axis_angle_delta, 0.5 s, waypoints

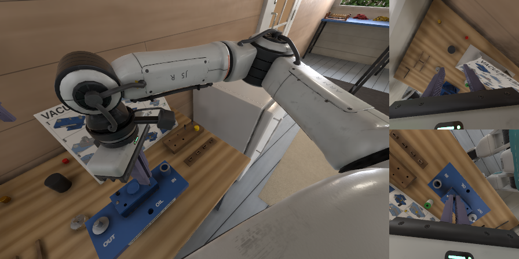R 345 12 967, 0 -1 -100, -87 50 -1, 7. L 540 282 1087, 0 0 -100, 91 -41 0, 54. Base. Camera 143 -34 1311, 63 -29 -72, -42 -91 0

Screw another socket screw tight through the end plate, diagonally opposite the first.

right position: 0.0 0.0 -1.2; rotation: 0.64 -0.74 -0.23 0.1; gripper: 0.0
base: 0.0 0.0 0.0
